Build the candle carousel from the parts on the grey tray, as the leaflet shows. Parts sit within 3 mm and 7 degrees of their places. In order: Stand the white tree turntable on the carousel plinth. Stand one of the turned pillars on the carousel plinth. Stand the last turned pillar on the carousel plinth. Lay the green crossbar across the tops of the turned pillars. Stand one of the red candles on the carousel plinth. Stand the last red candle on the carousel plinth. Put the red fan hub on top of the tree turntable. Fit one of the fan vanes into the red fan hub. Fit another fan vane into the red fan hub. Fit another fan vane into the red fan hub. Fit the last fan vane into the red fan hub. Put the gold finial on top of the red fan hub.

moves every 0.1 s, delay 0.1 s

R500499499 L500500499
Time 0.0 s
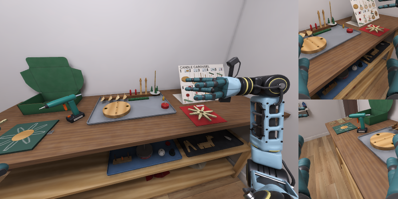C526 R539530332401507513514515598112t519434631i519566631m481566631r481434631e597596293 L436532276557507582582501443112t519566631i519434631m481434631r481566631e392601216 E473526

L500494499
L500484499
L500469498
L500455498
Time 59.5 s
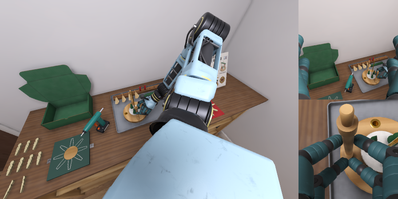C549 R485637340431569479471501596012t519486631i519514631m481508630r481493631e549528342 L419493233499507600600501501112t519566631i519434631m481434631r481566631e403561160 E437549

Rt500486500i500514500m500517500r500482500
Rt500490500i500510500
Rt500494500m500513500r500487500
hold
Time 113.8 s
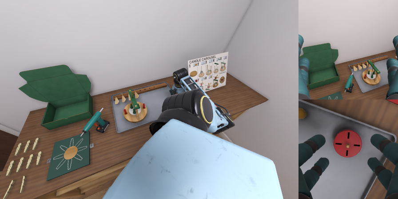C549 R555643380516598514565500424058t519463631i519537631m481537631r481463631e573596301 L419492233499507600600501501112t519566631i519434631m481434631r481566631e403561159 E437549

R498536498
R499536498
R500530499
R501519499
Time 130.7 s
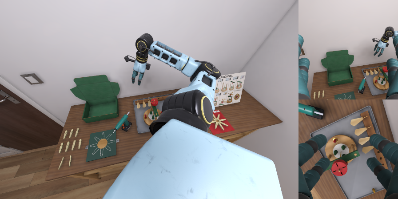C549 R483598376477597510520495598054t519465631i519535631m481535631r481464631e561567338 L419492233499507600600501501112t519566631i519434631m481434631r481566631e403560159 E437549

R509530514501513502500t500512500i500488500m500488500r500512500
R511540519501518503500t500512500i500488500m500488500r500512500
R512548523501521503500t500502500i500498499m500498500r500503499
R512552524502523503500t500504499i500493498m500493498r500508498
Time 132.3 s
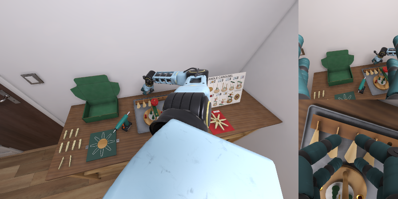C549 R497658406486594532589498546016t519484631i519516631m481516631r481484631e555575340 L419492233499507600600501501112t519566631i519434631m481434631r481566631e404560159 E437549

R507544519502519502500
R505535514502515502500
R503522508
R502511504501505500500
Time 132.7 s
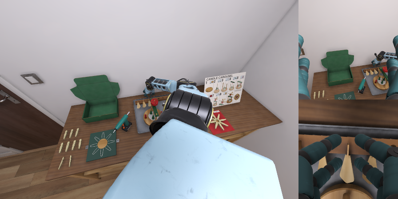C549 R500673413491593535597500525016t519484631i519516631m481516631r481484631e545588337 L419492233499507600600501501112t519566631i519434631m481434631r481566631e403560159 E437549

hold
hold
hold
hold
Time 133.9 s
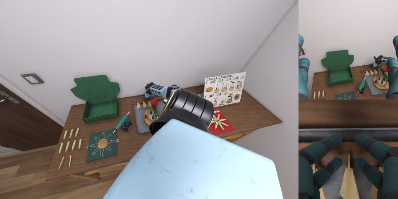C549 R499686414492593537598500521016t519484631i519516631m481516631r481484631e534595335 L419492233499507600600501501112t519566631i519434631m481434631r481566631e404560159 E437549

hold
R501499499500500500500
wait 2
Rt500506500i500494500m500496500r500505500
hold
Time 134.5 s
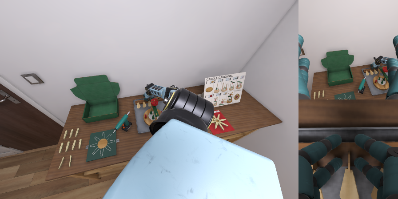C549 R499687414492593537598500521016t519484631i519516631m481516631r481484631e532596335 L419492233499507600600501501112t519566631i519434631m481434631r481566631e403560159 E437549

R501499499t500506500i500494500m500496500r500505500
Rt500506500i500494500m500496500r500505500
Rt500506500i500494500m500496500r500505500
Ri500495500m500496500r500505500
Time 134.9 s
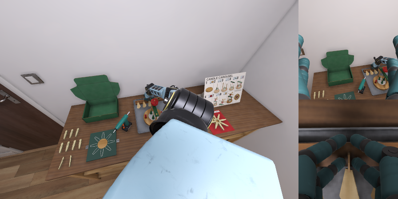C549 R499687414492593537598500521002t519491631i519510631m481512631r481489631e532596335 L419492233499507600600501501112t519566631i519434631m481434631r481566631e404560159 E437549

Rm500496500r500505500
Rm500498500r500501500
Rt500505498i500493497m500496498r500505498
Rr500505497
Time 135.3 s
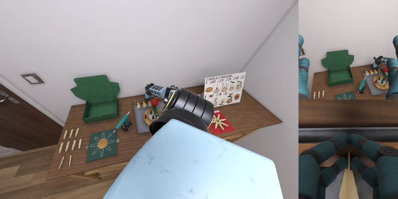C549 R499687414492593537598500521000t519494632i519507632m481509631r481492632e532596335 L419492233499507600600501501112t519566631i519434631m481434631r481566631e404560159 E437549

Rm500496498
hold
hold
Rt500504498i500494497
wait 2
R501488499t500503498
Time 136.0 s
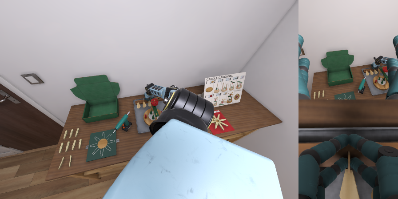C549 R499687414492593537598500521000t519495631i519507632m481509631r481493631e532596335 L419492233499507600600501501112t519566631i519434631m481434631r481566631e404560159 E437549

R501476499i500495497
R501458499
R501444498e539473509
R500433498
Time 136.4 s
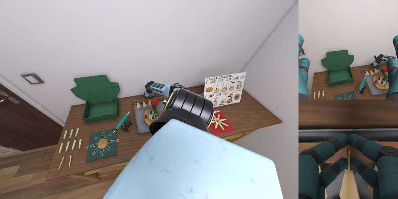C549 R499679414492592537598500521000t519494631i519507631m481509631r481493631e538593336 L419492233499507600600501501112t519566631i519434631m481434631r481566631e404560159 E437549

R500428498
R499425498t500502499
R498425496i500495498e524447513
R492427491499500499500e518451510
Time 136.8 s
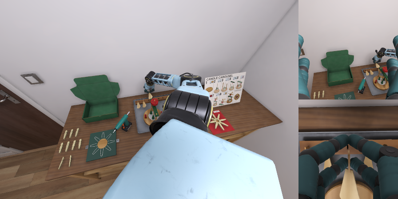C549 R500657415492592538598500521000t519494631i519507631m481509631r481493631e550580340 L419492233499507600600501501112t519566631i519434631m481434631r481566631e403560159 E437549

R485430484498500497500e510463507
R475438473498500494500i500496498e501469508
R466448463497501492500e489461513
R459463455497501490500e469432522
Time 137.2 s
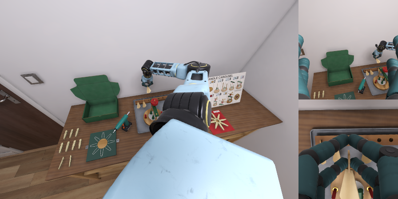C549 R495637410495593536598497521000t519494631i519507631m481509631r481493631e555567342 L419492233499507600600501501112t519566631i519434631m481434631r481566631e403560159 E437549

R457477449497502488500
R463489440496502486500
R473497433495503484500
R493499431494503483500
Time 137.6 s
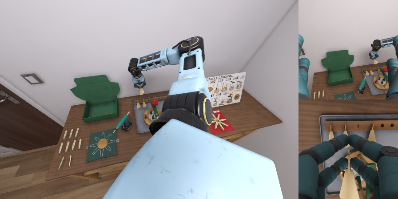C549 R482629394508594534597485519000t519494631i519507631m481509631r481493631e543546348 L419492233499507600600501501112t519566631i519434631m481434631r481566631e404560159 E437549

R514500433494504482500
R534499439494504483500
R547499445495503484500
R555499452495503485500e534513495
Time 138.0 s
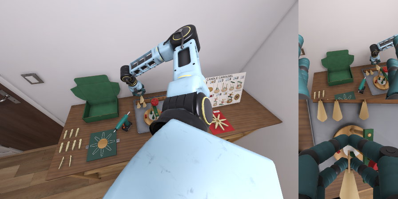C549 R486629374526592528593468517000t519494631i519507631m481509631r481493631e535537349 L419492233499507600600501501112t519566631i519434631m481434631r481566631e404560159 E437549

R555499458496503486500
R549500466496502488500
R539499473497502491500
R526499483t500502498
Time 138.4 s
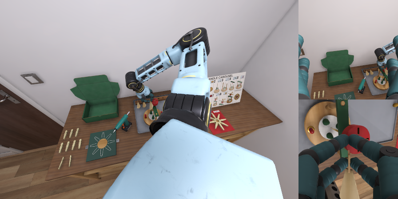C549 R502629361539589524588456517000t519494631i519507631m481509631r481493631e544539347 L419492233499507600600501501112t519566631i519434631m481434631r481566631e403560159 E437549

hold
R507499496t500501499
Ri500497498
hold
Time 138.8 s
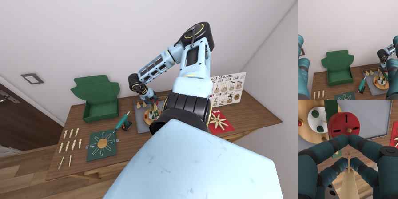C549 R507629358543588523587454516000t519494630i519507631m481509631r481493631e545535346 L419492233499507600600501501112t519566631i519434631m481434631r481566631e404560160 E437549

hold
hold
hold
R500501505500499498500t500502499
R499503511500498497500
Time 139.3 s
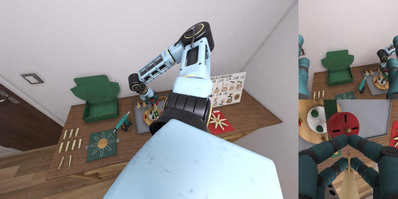C549 R507629358543588522587453516000t519494630i519507630m481509631r481493631e545535346 L419492233499507600600501501112t519566631i519434631m481434631r481566631e404560159 E437549

R498504514500497497500
R498504515
R499504510500498498500
R500503505500499499500
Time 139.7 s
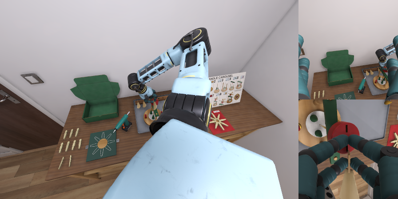C549 R506631363545586523585451518000t519494630i519507630m481509631r481493631e545539347 L419492233499507600600501501112t519566631i519434631m481434631r481566631e404560159 E437549

R501503501500500500500
R502501500499500503500
R503500500498499509500
R506498501497499516500
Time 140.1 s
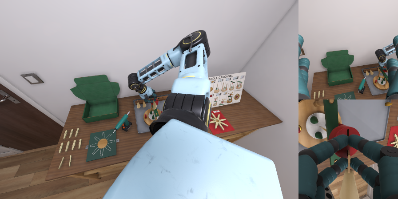C549 R506632364544587523585451519000t519494630i519507630m481509631r481493631e545541347 L419492233499507600600501501112t519566631i519434631m481434631r481566631e404560159 E437549

R509497501495500522500
R511496502495501525500
R511495503495501526500
R510496503496501525500
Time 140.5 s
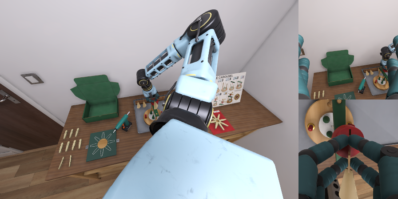C549 R508631364524595519594472522000t519494630i519507630m481509631r481493631e548527342 L419492233499507600600501501112t519566631i519434631m481434631r481566631e404560159 E437549

R509497503499500521500
R507498501503500517500
R505499498508500511500
R503499495512500507500
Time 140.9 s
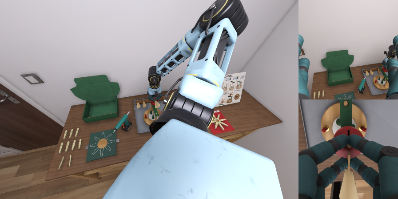C549 R510631365502598518597494522000t519494630i519507630m481509631r481493631e552518335 L419492233499507600600501501112t519566631i519434631m481434631r481566631e403560160 E437549

R502499493514500505500i500496499
R501499491515500504500
R501501492512500503500
R501502494
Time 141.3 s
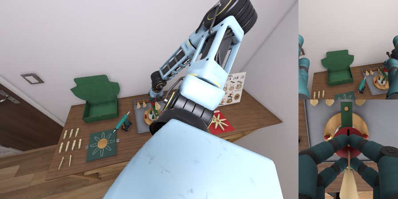C549 R511631364497595532598496521000t519494630i519507630m481509631r481493631e555516333 L419492233499507600600501501112t519566631i519434631m481434631r481566631e404560160 E437549

hold
hold
hold
hold
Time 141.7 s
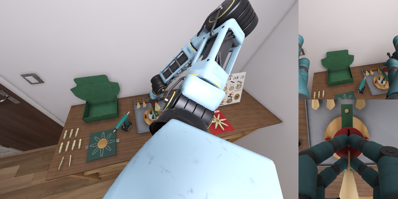C549 R510631363495593537598497521000t519494630i519507630m481509631r481493631e556518333 L419492233499507600600501501112t519566631i519434631m481434631r481566631e403560160 E437549

hold
hold
R501501499
R501502499
hold
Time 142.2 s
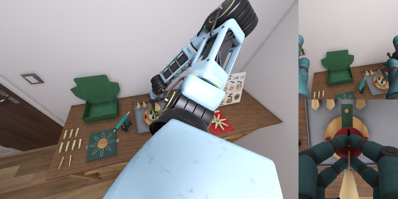C549 R510631363496593536598496521000t519494630i519507630m481509631r481493631e556518333 L419492233499507600600501501112t519566631i519434631m481434631r481566631e403560160 E437549

hold
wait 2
R501501499
R501502498
R501504498
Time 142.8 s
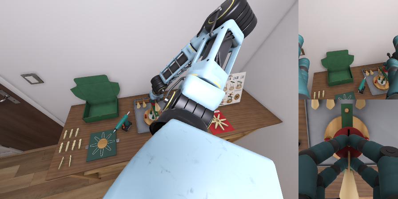C549 R511632363496593536598496521000t519494630i519507630m481509631r481493631e556519333 L419492233499507600600501501112t519566631i519434631m481434631r481566631e403560160 E437549

R501504499
hold
hold
hold
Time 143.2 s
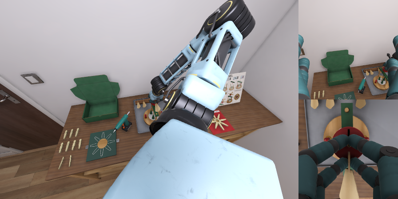C549 R511633363496593536598496521000t519494630i519507630m481509631r481493631e557520334 L419492233499507600600501501112t519566631i519434631m481434631r481566631e403560160 E437549

hold
Ri500497498
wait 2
Ri500497499
hold
Rt500500499i500499500m500497499r500503499
Rt500494501i500505501m500502500r500497500
Rt500488501i500511501m500506500r500492500
Rt500489501i500511501m500507500r500491500
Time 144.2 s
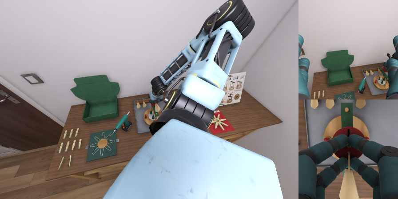C549 R511633363496593536598496521000t519492630i519508630m481509631r481492631e557520334 L419492233499507600600501501112t519566631i519434631m481434631r481566631e403560160 E437549

hold
Rt500498500i500503500
hold
Rt500501500
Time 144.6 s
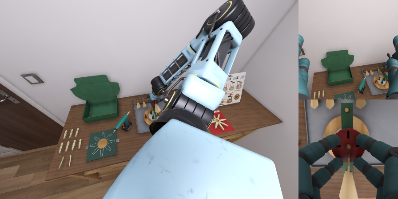C549 R511633363496593536598496521021t519481631i519518631m481516631r481484631e557520334 L419492233499507600600501501112t519566631i519434631m481434631r481566631e403560160 E437549

R500492499i500499500
R500481499t500501500
R502472509t500501500
R504468525t500501500i500499500
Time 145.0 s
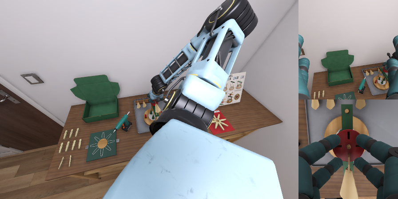C549 R511630363496593537598496521019t519482631i519517631m481516631r481483631e556518333 L419492233499507600600501501112t519566631i519434631m481434631r481566631e403560159 E437549

R505474545500500501500
R505485561e481490504
R500502568500500502500e482511519
R493520568e486531531
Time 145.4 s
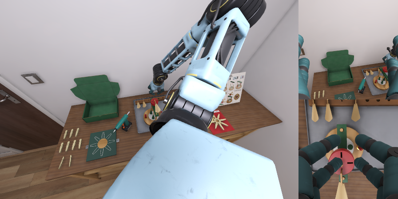C549 R512623377495593536598497521017t519483631i519517631m481516631r481483631e553511330 L419492233499507600600501501112t519566631i519434631m481434631r481566631e403560160 E437549

R485536560
R479548551501500501500
R474556541501500501500
R471561533
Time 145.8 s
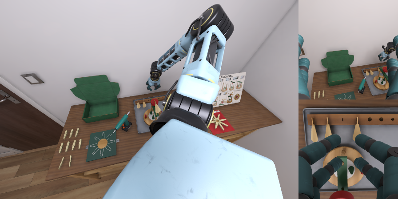C549 R507635396494593535598498521017t519483631i519517631m481516631r481483631e549524340 L419492233499507600600501501112t519566631i519434631m481434631r481566631e403560159 E437549

R470563527502500501500
R470565523
R470566521502501501500
R469567518
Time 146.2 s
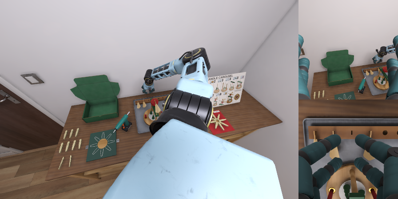C549 R497654406493593536598499522017t519483631i519517631m481516631r481483631e550555346 L419492233499507600600501501112t519566631i519434631m481434631r481566631e403560159 E437549

R470561514501501501500
R472551509
R478535505
R486520501
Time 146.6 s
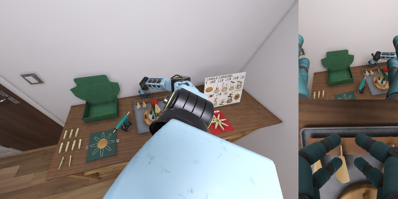C549 R489672411492593535598500521017t519483631i519517631m481516631r481483631e540584341 L419492233499508600600501501112t519566631i519434631m481434631r481566631e404560159 E437549

hold
hold
hold
hold
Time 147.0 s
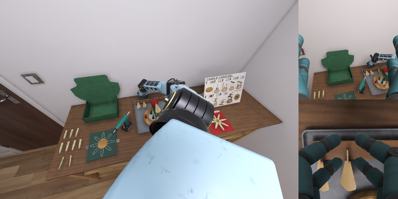C549 R486676412492593536598500521017t519483631i519517631m481516631r481483631e535588340 L419492233499507600600501501112t519566631i519434631m481434631r481566631e404560159 E437549

R500500499
R500505499
R500511499
R500520498
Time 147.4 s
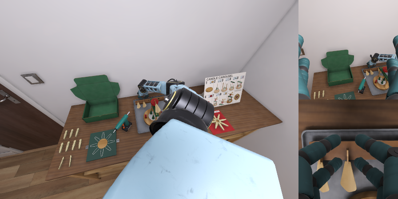C549 R486677412493593536598500521017t519483631i519517631m481516631r481483631e534589340 L419492233499507600600501501112t519566631i519434631m481434631r481566631e404560159 E437549

R500525499
R500526498
R499521498
R499513498
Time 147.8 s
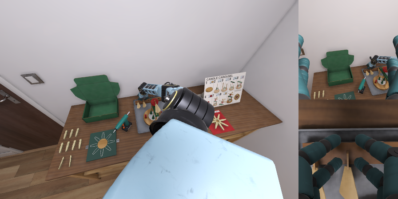C549 R486685411492593536598500521017t519483631i519517631m481516631r481483631e528593338 L419492233499507600600501501112t519566631i519434631m481434631r481566631e404560159 E437549

hold
hold
hold
hold
hold
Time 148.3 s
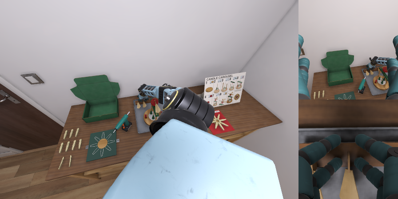C549 R486687411492593537598500521017t519483631i519517631m481516631r481483631e525594337 L419492233499507600600501501112t519566631i519434631m481434631r481566631e404560159 E437549

Rt500505500i500494500m500495500r500505500
hold
R501499498t500505500i500494500m500495500r500505500
Rt500505500i500494500m500495500r500505500
Rt500505500i500494500m500495500r500505500
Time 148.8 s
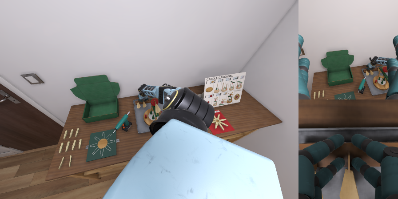C549 R486687411492593537598500521007t519488631i519511631m481512631r481488631e525594337 L419492233499507600600501501112t519566631i519434631m481434631r481566631e404560159 E437549

R501499499t500505500i500494500m500495500r500505500
Rt500505500m500495500r500505500
Rt500501499i500497498m500497499r500503499
Rt500502498i500495497m500495497r500505497
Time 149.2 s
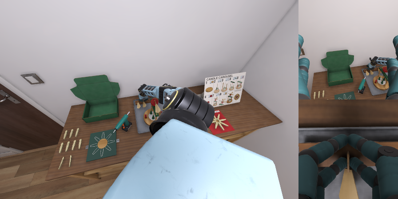C549 R486687411492593537598500521000t519493631i519507632m481508632r481492632e525594337 L419492233499507600600501501112t519566631i519434631m481434631r481566631e404560159 E437549

hold
hold
Rm500496498r500504498
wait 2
R501488499
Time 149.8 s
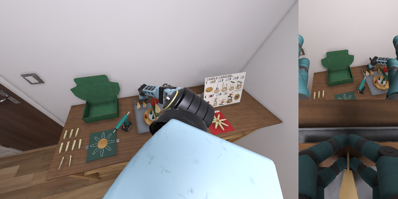C549 R486687411492593537598500521000t519493630i519506631m481508631r481492631e525594337 L419492233499507600600501501112t519566631i519434631m481434631r481566631e404560159 E437549

R501475499
R501456499
R501442498
R501431498
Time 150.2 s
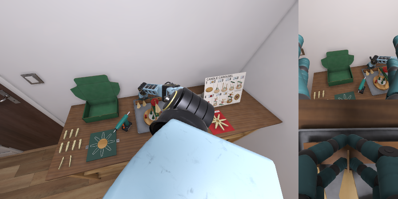C549 R486681411492593537598500521000t519493630i519506631m481508631r481492631e531591339 L419492233499507600600501501112t519566631i519434631m481434631r481566631e404560159 E437549

R501426498
R500424498
R500423498
R501423497
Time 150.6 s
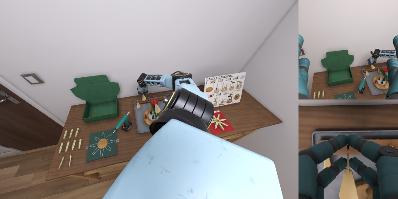C549 R486660412492592537598500521000t519493630i519506631m481508631r481492631e542578344 L419492233499507600600501501112t519566631i519434631m481434631r481566631e403560159 E437549

R504423496498502499500t500502499
R510427493497508498500
R515434490495514497500
R520447487493519497500
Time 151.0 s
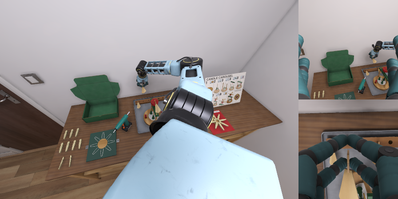C549 R487636411494593537598499519000t519493630i519505631m481508631r481492631e548561346 L419492233499507600600501501112t519566631i519434631m481434631r481566631e404560159 E437549

R524461485492522496500
R526475484492523496500
R527485484492524495500
R526492484492524495500i500497498
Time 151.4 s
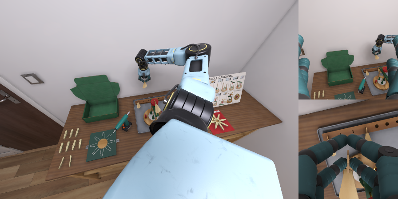C549 R493623407504595530600496497000t519493630i519505631m481508631r481492631e550549346 L419492233499507600600501501112t519566631i519434631m481434631r481566631e404560159 E437549

R525496483491524495500t500502499
R523498483492524495500
R521498481492524495500
R518499480492524495500
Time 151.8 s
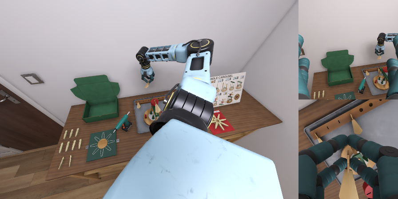C549 R501621402516597519596490473000t519493630i519506630m481508631r481492631e551546346 L419492233499507600600501501112t519566631i519434631m481434631r481566631e403560159 E437549

R515499479492524495500
R512499478492524495500
R510499477492524495500
R507499476492524495500
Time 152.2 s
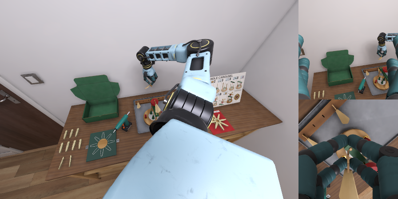C549 R506621396524597505585482450000t519493630i519506630m481508631r481492631e551547346 L419492233499507600600501501112t519566631i519434631m481434631r481566631e403560159 E437549

R505499475492524495500
R502499473492524495500
R500499472492524495500
R497499471492523495500
